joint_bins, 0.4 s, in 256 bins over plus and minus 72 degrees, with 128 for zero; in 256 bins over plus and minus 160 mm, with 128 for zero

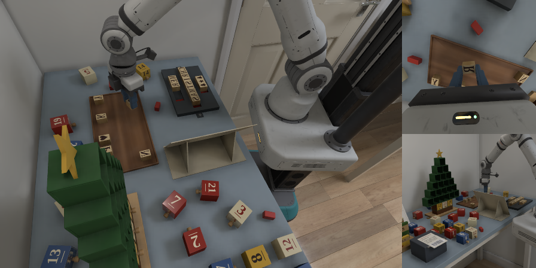R joints -4 34 99 0 47 -38, 611 40 67, 0 0 -100, -67 74 0, 29. Torso joints 434. Base. Camera 463 564 601, -11 -60 -79, -99 4 11

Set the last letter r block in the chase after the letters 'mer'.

139 112 152 128 120 56 0 128 128 128 128
